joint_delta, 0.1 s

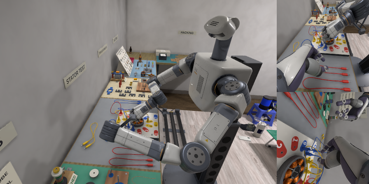R joints 48 23 -79 119 -2 -89 15, 499 -20 110, 55 -44 -71, 62 78 -1, 8, tips 15 30 125, 15 63 125, 6 43 74, -10 40 66, -21 39 59. L joints 56 37 -51 73 107 -93 -35, 517 171 148, -53 -12 -84, -25 97 1, 8, tips 15 -30 125, 15 -63 125, 6 -43 74, -10 -40 66, -22 -39 60. Torso joints 719. Base. Camera 550 777 744, -9 -87 -48, -100 9 3

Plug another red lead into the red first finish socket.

R537594609568712536454499t500500499i500501500m500500500r500500500l501500500 L456505479577517471478501t501500500i500499500m500500500r500499500l501500500 T498 B500500500
